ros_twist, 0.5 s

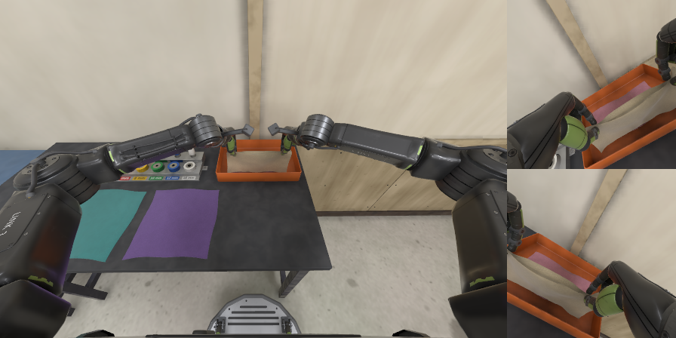R 592 -111 986, 15 15 -98, 99 1 15, 0, tips 15 39 124, 16 54 125, 7 44 67, -10 41 60, -22 40 55. L 587 71 985, 14 -15 -98, -99 1 -15, 0, tips 15 -37 122, 17 -54 123, 6 -45 63, -10 -43 56, -22 -42 51. Base. Head 0 46. Camera 105 0 1393, 69 0 -72, 0 -100 0

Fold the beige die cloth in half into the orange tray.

right_twist: {linear: {x: 0.007, y: -0.001, z: -0.010}, angular: {x: 0.00, y: 0.00, z: 0.00}}
right_gripper: {position: 0.000}
right_thumb: {thumb_x: 0.000, thumb_y: 0.000, thumb_z: 0.000}
right_index: {index_x: 0.000, index_y: 0.000, index_z: 0.000}
right_middle: {middle_x: 0.000, middle_y: 0.000, middle_z: 0.000}
right_ring: {ring_x: 0.000, ring_y: 0.000, ring_z: 0.000}
right_little: {little_x: 0.000, little_y: 0.000, little_z: 0.000}
left_twist: {linear: {x: 0.007, y: 0.002, z: -0.009}, angular: {x: 0.00, y: 0.00, z: 0.00}}
left_gripper: {position: 0.000}
left_thumb: {thumb_x: 0.000, thumb_y: 0.000, thumb_z: 0.000}
left_index: {index_x: 0.000, index_y: 0.000, index_z: 0.000}
left_middle: {middle_x: 0.000, middle_y: 0.000, middle_z: 0.000}
left_ring: {ring_x: 0.000, ring_y: 0.000, ring_z: 0.000}
left_little: {little_x: 0.000, little_y: 0.000, little_z: 0.000}
cmd_vel: {linear: {x: 0.000, y: 0.000}, angular: {z: 0.000}}
head: {pan: 0.00, tilt: 0.00}
